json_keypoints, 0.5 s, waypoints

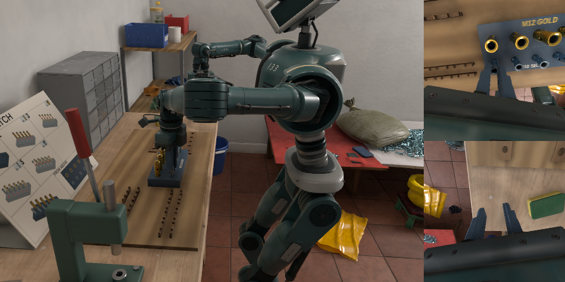R 366 -339 132, 1 1 -100, 97 26 1, 32. L 411 149 82, 1 0 -100, -34 -94 0, 14. Base. Camera 252 1066 598, 4 -90 -42, -100 -5 3
{"right": {"points": [365.5, -340.1, 252.4, 341.0, -346.1, 132.2, 391.3, -332.7, 132.6]}, "left": {"points": [410.5, 149.5, 202.3, 405.5, 133.1, 82.3, 417.0, 164.7, 82.3]}, "base": [0.0, 0.0, 0.000]}

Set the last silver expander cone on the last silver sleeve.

{"right": {"points": [365.7, -340.0, 252.5, 341.3, -345.9, 132.3, 391.5, -332.6, 132.6]}, "left": {"points": [411.1, 150.2, 201.6, 403.3, 126.5, 81.7, 420.0, 172.2, 81.5]}}
